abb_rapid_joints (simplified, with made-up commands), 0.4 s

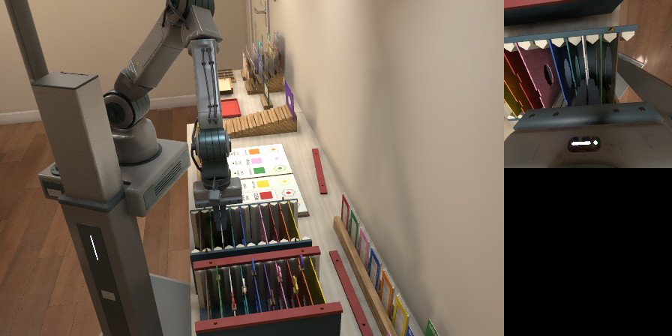R joints 87 38 -43 116 38 41 -1, -169 -387 137, 0 0 -100, -45 89 0, 1. Torso joints 589. Base. Camera -982 -807 847, 79 32 -52, 34 -94 -5
MoveAbsJ [86.7,37.6,-42.8,115.9,38.3,41.4,-0.6], v10, fine, tool0;
g_MoveTo 1.1;
Set_torso [588.6];
Set_base [0.0,0.0,0.0];

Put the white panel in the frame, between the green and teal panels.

MoveAbsJ [88.3,39.3,-40.6,116.4,40.5,39.1,-2.4], v50, fine, tool0;
g_MoveTo 0.1;
